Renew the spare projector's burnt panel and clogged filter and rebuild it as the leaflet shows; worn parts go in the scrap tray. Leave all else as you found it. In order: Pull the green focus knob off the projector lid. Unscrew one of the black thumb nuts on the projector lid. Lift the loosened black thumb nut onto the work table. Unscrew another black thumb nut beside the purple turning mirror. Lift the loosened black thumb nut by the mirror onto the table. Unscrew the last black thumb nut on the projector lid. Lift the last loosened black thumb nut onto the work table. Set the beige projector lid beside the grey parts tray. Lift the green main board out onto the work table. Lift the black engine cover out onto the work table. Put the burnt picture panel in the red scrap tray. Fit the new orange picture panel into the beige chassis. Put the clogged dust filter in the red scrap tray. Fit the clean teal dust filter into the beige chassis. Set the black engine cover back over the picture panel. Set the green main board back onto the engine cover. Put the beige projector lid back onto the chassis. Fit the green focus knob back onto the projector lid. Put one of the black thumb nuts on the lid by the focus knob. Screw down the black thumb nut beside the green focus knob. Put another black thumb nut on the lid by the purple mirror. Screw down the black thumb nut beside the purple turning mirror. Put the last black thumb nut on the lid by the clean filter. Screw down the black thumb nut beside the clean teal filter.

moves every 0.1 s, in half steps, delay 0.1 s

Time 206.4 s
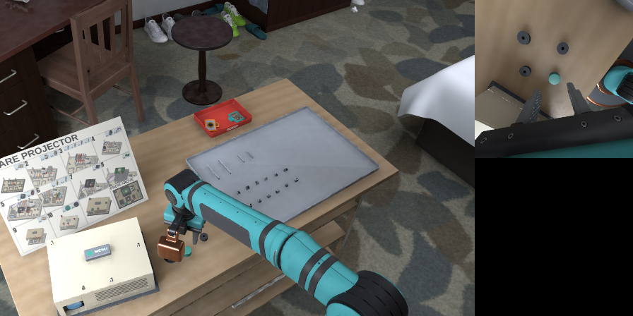C547 R478792436500600500596500474049

R501544498500500500500
hold
hold
hold
R502502499500486500500
R502512499500474500500
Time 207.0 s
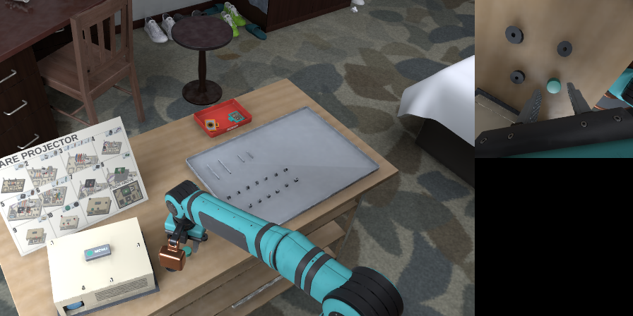C547 R478800436500600500596500474049

R501528498500470500500
R500540498500476500500
R500534498500486500500
hold
hold
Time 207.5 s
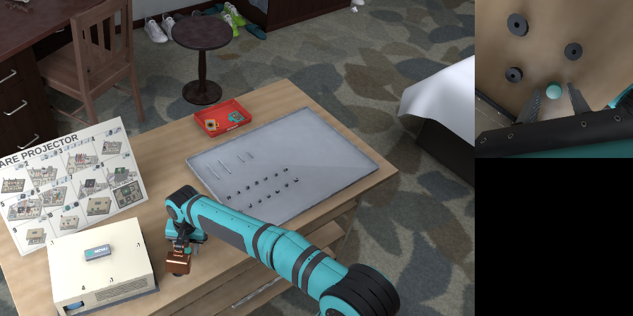C547 R478806436500600500599500490049

hold
R502498500500500500468
hold
hold
hold
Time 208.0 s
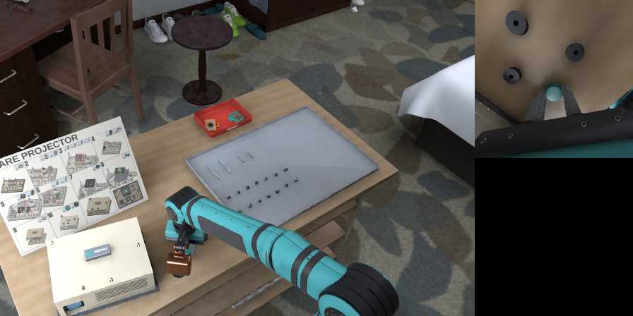C547 R478807436500600500600500491029

hold
R500498498
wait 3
R502474500
R502444500
R502404498
R500378496500504500500
